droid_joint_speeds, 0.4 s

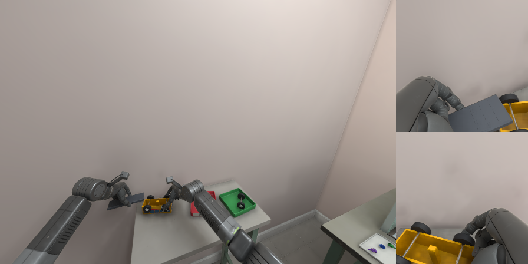R joints 59 0 -41 58 35 -51 50, 671 80 859, 3 61 -79, 100 -4 0, 46, tips 15 6 125, 16 90 126, 6 44 70, -10 40 62, -21 39 56. L joints 52 29 -24 80 37 -74 39, 655 249 895, 10 -36 -93, -97 -26 0, 25, tips 15 -20 124, 15 -75 126, 6 -45 62, -10 -43 56, -22 -41 51. Torso joints 258. Base. Camera 124 -9 1392, 95 -12 -30, -12 -99 1

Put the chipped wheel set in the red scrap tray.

[0.03, 0.01, 0.01, 0.05, 0.00, -0.07, 0.03, 0.67, 0.000, 0.000, 0.000, 0.000, 0.000, 0.000, 0.000, 0.000, -0.007, 0.000, 0.002, -0.006, -0.001, -0.001, -0.004, 0.00, 0.00, 0.00, 0.00, 0.00, 0.00, 0.00, 0.90, 0.000, 0.000, 0.000, 0.000, 0.000, 0.000, 0.000, 0.000, 0.000, 0.000, 0.000, 0.000, 0.000, 0.000, 0.000, 0.000, 0.000, 0.000, 0.000]
